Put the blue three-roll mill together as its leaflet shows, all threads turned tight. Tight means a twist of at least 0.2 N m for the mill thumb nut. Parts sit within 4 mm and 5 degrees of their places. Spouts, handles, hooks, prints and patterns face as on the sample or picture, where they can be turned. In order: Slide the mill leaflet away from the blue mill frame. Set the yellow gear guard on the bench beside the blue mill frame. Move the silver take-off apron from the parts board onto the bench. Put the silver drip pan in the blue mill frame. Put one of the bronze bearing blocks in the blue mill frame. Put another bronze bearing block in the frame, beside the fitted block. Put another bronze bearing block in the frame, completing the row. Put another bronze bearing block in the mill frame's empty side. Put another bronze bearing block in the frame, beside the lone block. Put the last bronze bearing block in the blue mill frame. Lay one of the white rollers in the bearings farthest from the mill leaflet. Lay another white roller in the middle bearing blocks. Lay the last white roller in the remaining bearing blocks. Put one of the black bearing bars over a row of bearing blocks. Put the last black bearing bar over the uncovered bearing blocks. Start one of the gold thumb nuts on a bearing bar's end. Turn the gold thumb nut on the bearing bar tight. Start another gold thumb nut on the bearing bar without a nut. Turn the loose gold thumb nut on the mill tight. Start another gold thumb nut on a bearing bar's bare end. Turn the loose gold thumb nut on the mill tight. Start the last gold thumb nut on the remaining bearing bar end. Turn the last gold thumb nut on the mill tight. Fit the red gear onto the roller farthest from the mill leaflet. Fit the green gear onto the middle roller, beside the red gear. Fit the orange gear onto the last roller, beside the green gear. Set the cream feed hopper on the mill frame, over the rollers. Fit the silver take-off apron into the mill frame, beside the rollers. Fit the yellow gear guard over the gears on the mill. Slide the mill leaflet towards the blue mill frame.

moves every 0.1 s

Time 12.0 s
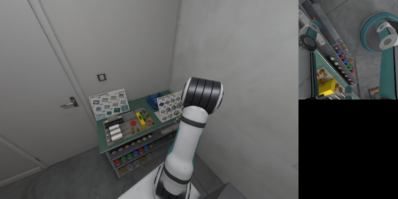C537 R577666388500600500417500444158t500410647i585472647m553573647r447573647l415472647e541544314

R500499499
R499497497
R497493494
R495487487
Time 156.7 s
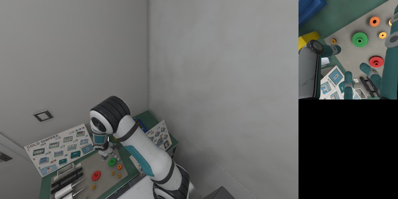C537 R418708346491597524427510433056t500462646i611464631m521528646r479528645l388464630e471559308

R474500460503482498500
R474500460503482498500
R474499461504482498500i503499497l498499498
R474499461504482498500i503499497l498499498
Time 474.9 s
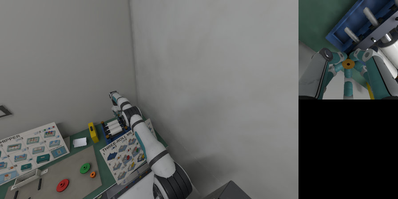C537 R421690434499600499408499461019t500482645i517494646m511515646r490514646l484495646e477606351

R501500499500539499500
R501500499499548500500
R501500499499551500500
R501500499500551500500
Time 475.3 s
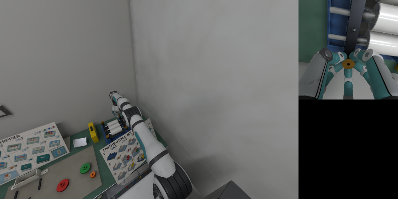C537 R421690434499600499404499528019t500482646i517494646m511514646r490514645l484495646e477607351

R501500499500551500500
R501500499499552500500
R501500499499552500500
R501500499500551500500
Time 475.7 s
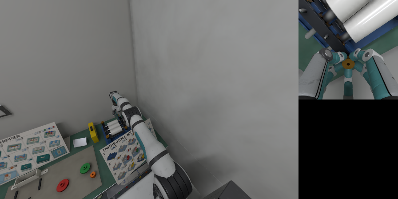C537 R421690434499600499453500588019t500482646i517494646m511514646r490514645l484495646e477607351

R501500499500551500500
R501500499500552500500
R501500499499552500500t500512494i485506492m488484489r506488493l517507490
R501500499499551500500
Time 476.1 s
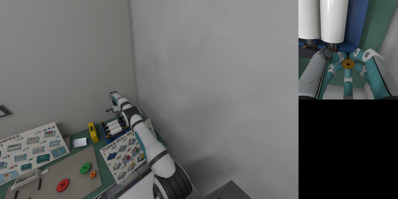C537 R421690434499600500520500598019t500482646i517494646m511514646r490514645l484495646e477607351

R501500499500551500500
R501500499500552500500
R501500499499552500500
R501500500499551500500
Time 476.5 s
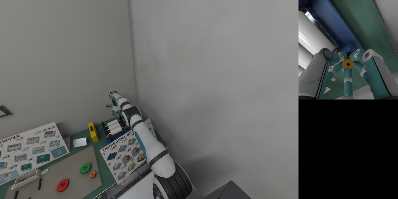C537 R421690434499600499589501546019t500482646i517495646m510515646r490514646l484494646e477607351

R501500499500551500500
R501500499500552500500
R501500499500552500500
R501500499499551500500i485504492m490483488l517507489
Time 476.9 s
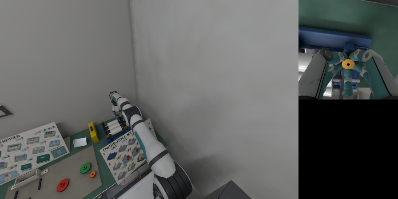C537 R421690434499600500595501469020t500482646i517495646m510515646r489514646l484494646e477606351

R501500499499548500500t500508496i489503494m492487492r506490495l513506492
R501500499500530500500t500503498i496501498m497495497r502497498l505502497
R501500499500510500500t500499500i500501500m499500500r499500500l499500500
Ri501500500m500501500r499500500
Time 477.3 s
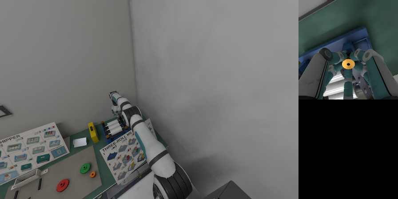C537 R421690434499600499571500430022t500481646i518495646m511516647r489515646l483494646e477607351

Rt500499500r499500500
Rt500499500i501500500m500501500r499500500l499500500
Rt500497500i502499500m501502500r498502500l497499500
Rt500494500i506498500m504505499r496505500l493497500
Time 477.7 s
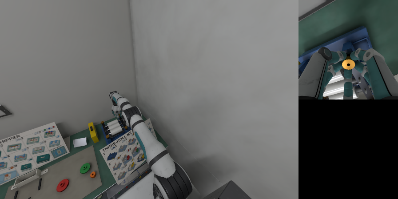C537 R421691434499600499571500430025t500480646i519495647m512518647r488516646l481494646e477607351

Ri506497499l494498500
Ri504498500m503503500
hold
R502497499
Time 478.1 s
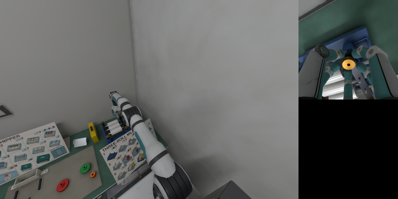C537 R421691434499600499571500430036t500474646i525492646m515522647r485520646l476492646e477607351

R502496499500496499500
R501497499501478499500t500500501
R501499499501459500500
R501498499500450501500
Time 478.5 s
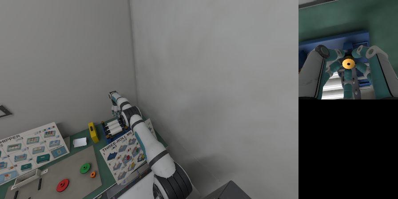C537 R421690434500600500590500457036t500474647i525492646m515522647r485521646l475492647e477606351

R502499499500448500500
R502499499500448500500
R501499499500449500500
R501499499500449501500
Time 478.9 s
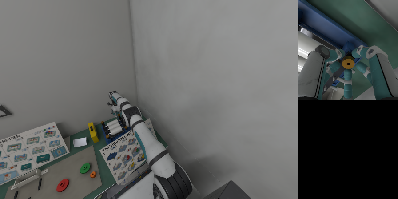C537 R421690434500600500594500534036t500474647i525492646m515522647r485521646l475492647e477607351

R501499499500448501500
R502499499500448500500
R502499499500448500500
R502499499500449500500
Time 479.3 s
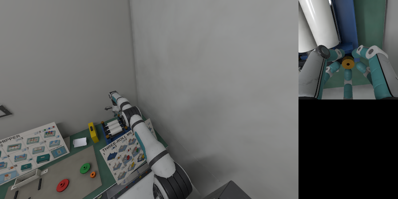C537 R421690434500600500541500591036t500474647i525492646m515522647r485521646l475492647e477607351

R502499499500449500500
R501499499500448501500
R501499499500448501500
R502498499500448500500
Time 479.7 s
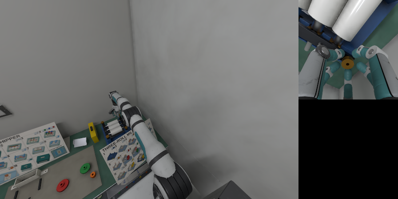C537 R421690434499600499463500593036t500474647i525492646m515522647r485521646l475492647e477607351

R502498499500448500500
R501499499500449500500
R502499499500449500500
R502499499500448501500
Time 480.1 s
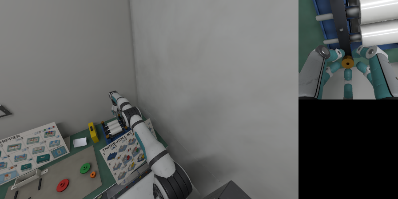C537 R421690434500600499408500539036t500474647i525492646m515522647r485521646l475492647e477607351

R502499499500448501500
R501499499501449500500
R501499499501449500500
R501498499500448501500
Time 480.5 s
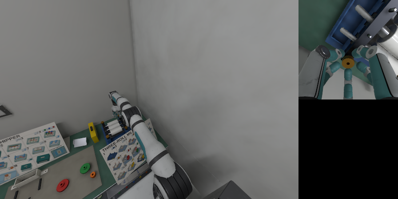C537 R421690434500600500408500462036t500474647i525492646m515522647r485521646l475492647e477607351

R502499499500448501500
R502499499500448500500
R502499499500448500500
R501499499500449500500
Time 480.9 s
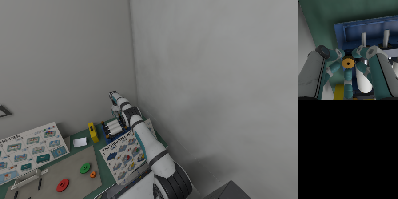C537 R421690434500600499463499407036t500474647i525492646m515522647r485521646l475492647e477607351

R501499499501449501500
R501500499501448501500
R502499499500462500500
R502500499500484500500
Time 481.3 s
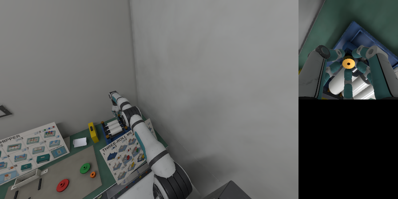C537 R421690434500600500533500405036t500474647i525492646m515522647r485521646l475492647e477607351

hold
R502498499500500500500t500501500
Rt500504500i497501500m498497500r502498500l503501500
R501499499t500506500i493502500m496494500r504495500l507502500
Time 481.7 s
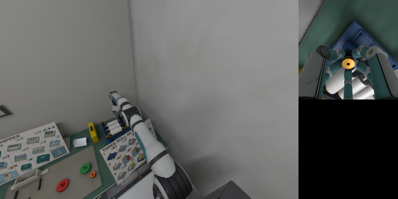C537 R421690434500600500536500407035t500476647i524492646m515521647r485520646l476492647e477607351

Rt500506500i490503500m494491500r506492500l510503500
Rt500506500i495501500m497495500r503496500l505502500
Rt500505500i499500500m497495500r503496500l505502500
Rt500503498i494502497m497495497r503496497l505502497
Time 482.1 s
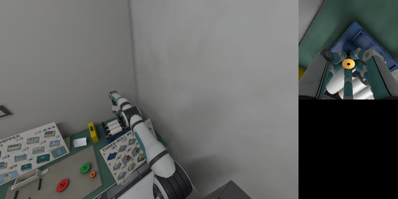C537 R421690434500600500535500406022t500482648i519494647m511516648r489516647l482494647e477607351

Rt500508495i487504493m492490493r507490493l512504493
Ri487505493m492490492
hold
Rt500508496i487505493m492490493r507492494
Rl511503493
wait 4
R501497499
hold
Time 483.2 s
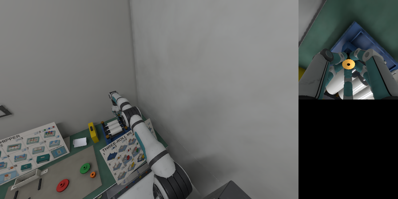C537 R421690434500600499535499406020t500483646i518494647m511515646r489514646l483495646e477607351

hold
R502497499500521501500
R502497499500543500500
R501497499500551500500t500509496m492489493r508491494l512502494
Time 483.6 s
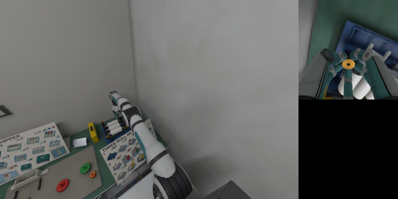C537 R421690434500600499494499400020t500483646i518494647m511515646r489514646l483495646e477607351

R501497498500552500500t500510494i484507491m490487491r510489492l515503492
R501497498500552500500t500512493i482507489m489485489r511487490l517504490
R501497499500552500500r511487491
R501497499500552500500m489486490l517504491
